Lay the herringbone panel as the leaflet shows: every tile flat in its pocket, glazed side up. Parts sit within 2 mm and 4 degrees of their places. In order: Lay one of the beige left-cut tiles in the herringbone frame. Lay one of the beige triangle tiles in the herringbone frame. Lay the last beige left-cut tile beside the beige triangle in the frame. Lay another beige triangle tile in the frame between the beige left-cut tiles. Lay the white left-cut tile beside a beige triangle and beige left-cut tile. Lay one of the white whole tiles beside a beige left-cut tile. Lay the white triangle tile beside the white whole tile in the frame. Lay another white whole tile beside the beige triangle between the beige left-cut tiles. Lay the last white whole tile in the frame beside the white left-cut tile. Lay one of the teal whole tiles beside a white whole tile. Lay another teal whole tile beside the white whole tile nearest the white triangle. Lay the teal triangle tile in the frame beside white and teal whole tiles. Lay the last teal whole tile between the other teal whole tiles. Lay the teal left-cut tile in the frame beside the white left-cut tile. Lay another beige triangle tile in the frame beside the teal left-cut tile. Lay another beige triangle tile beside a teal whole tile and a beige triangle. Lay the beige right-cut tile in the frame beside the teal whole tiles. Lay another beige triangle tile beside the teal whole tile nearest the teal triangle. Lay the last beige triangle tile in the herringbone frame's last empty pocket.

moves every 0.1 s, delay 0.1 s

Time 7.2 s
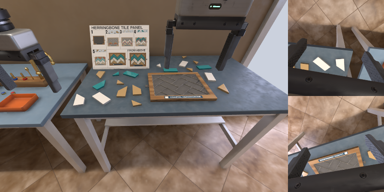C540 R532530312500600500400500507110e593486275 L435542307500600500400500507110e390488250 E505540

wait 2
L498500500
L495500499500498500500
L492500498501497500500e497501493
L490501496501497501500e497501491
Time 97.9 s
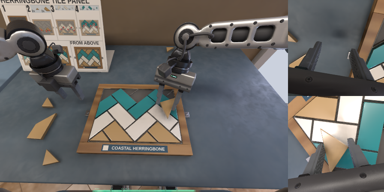C553 R519585305483591463411501545045e593520298 L436586313501600500600499499056e382524265 E500553

R433501525500512501500e441503518 L448500504500463501500
R433501525500512501500e441504512 L451502504500465501500
R433501525501512500500 L456506503500470501500
R437501524501511500500 L467508502500477500500
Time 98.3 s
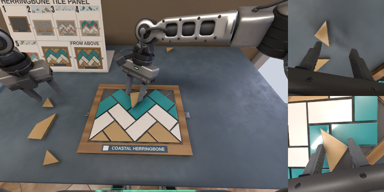C553 R490586315476591466420501559045e569522306 L414586314500600500586500551056e377524253 E500553

R444503521501510501500 L481506501500486500500
R459505516501508501500 L492504501500494501500
R476505510501505501500
R490504506 L500500500
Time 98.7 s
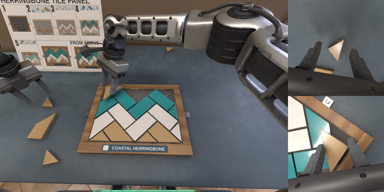C553 R467586323472591470429501570045e545525305 L405589315500600500572500570056e377525249 E500553

R497502503
hold
hold
hold
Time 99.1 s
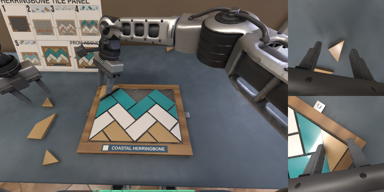C553 R464587325471591471430500571045e542526304 L404589315499600500572501570056e376525249 E500553

hold
R500503501500501500500 L503504497500500499500
R500506501 L506509494
R500507500 L507512493
R500506500 L506513494
R500505500 L504511496
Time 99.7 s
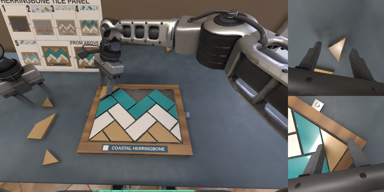C553 R464589325470591472431500572045e542528304 L406592313500600500572500570056e376525249 E500553

R500503500 L502509497
L501506499
R500500500 L501504500
hold
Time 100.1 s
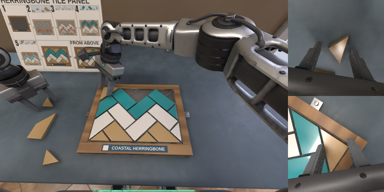C553 R464591325470591472431500572045e541528304 L408596312500600500572500570056e376526249 E500553

hold
R500500500
hold
R500500500500501500510 L500500500500500500460
R500500500500501500509 L500500500500500500460
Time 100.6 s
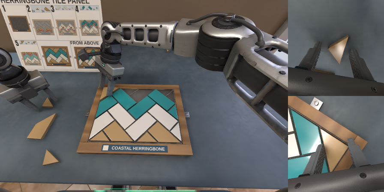C553 R464591325470591472431500572056e541528304 L408596312500600500572500570056e376526249 E500553

L500500500500500500460
hold
hold
L500500500500500500461
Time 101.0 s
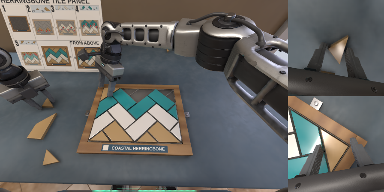C553 R464591325470591472431500572054e542528304 L408596312500600500572500570030e376526249 E500553

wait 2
L500499500
R500497500 L500496500
R501492500 L500492500
R505483499500499499500 L504484501500498500500
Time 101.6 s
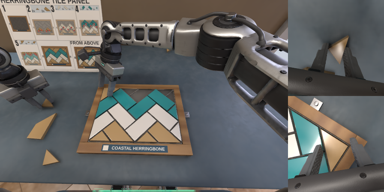C553 R464589325470591472431500573054e542528304 L408595312500600500572500570030e376526248 E500553

R512476498501499498516 L511478502500496500500
R527472497504500496500 L527479504500493500500
R542474497506500494500 L542484507500489500500
R555482495507499493500e550470500 L555491509500485500500e513494539
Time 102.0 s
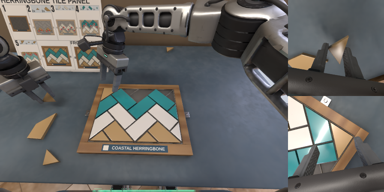C553 R472580324474593476431500572070e548521305 L416587313500600500566500575030e377525251 E500553

R562490494507499492500e552473496 L562497511500482500500e519493546
R566496494507499491500e552477492 L565499511500482499500
R567500494508499491500e550480488 L566500511500482499500
R566501493508499491500 L566500511500481500500
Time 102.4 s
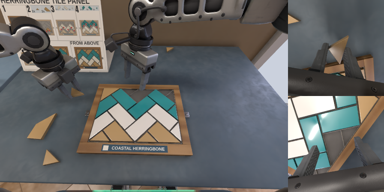C553 R498576322485598486430499571070e570510304 L442586318500600500545500589030e385523269 E500553

R565500493508499491500 L566501511500481500500
R559500494507499491500 L565500511501481499500
R550501495506499493500 L564500511501482499500
R533501497503500495500 L558503509500484500500e547500530
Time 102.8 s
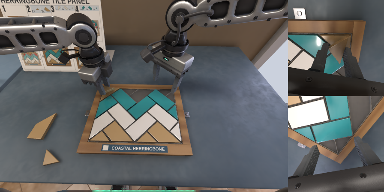C553 R526576319498600499429499570070e593504295 L473586323500600500516500599030e408523293 E500553

R518500499501500497500 L549506508500486500500e543501523
L531506506501490500500e527503513
L516505503501495499500e515502506
L506502501e505500502
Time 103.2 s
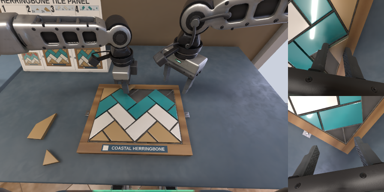C553 R531576319500600500429500570070e596503293 L487588326499600500502500600030e420524300 E500553

hold
R500500500 L500500500500500500500
hold
hold
hold
